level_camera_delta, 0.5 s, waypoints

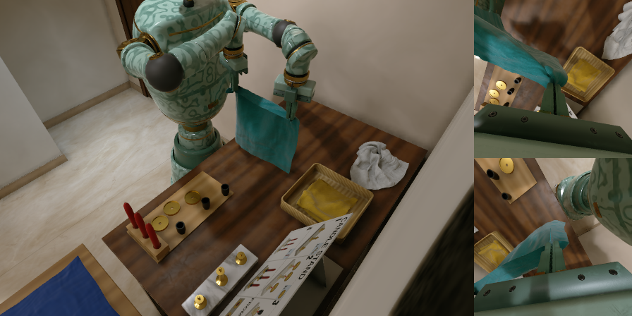R -23 574 902, 0 100 2, -49 -1 87, 2. L 154 575 739, 0 100 1, 91 0 -41, 2. Base. Camera 897, -2 72 69, 100 2 0

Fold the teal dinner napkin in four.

R491480491500499500501 L492481491499501500501 B500500500
